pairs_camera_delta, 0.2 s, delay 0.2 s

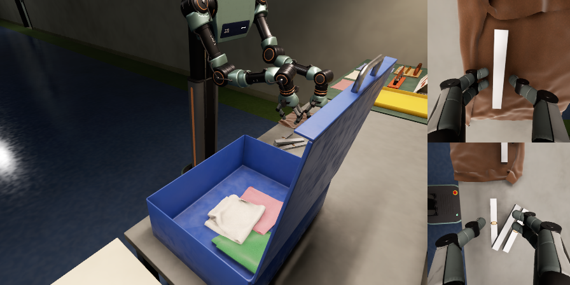R 355 -111 1162, 29 68 67, 74 28 -61, 45, tips 0 -32 145, 12 31 147, -12 31 146. L 539 -116 1341, 2 86 52, -71 -35 61, 34, tips 0 26 145, 12 -25 146, -12 -25 147. Base. Camera 1458, 0 -84 -54

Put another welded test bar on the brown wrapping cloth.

R: position x=+0 y=+0 z=+0 rotation rx=-0.1 ry=+0.0 rz=+0.0 thumb thumb_x=+0 thumb_y=-1 thumb_z=+0 index index_x=+0 index_y=+1 index_z=+0 middle middle_x=+0 middle_y=+0 middle_z=+0 | L: position x=+1 y=-8 z=-4 grip=+1 thumb thumb_x=+0 thumb_y=+1 thumb_z=+0 index index_x=+0 index_y=+0 index_z=+0 middle middle_x=+0 middle_y=+1 middle_z=+0 | base forward=+0 left=+0 turn_left=+0.0
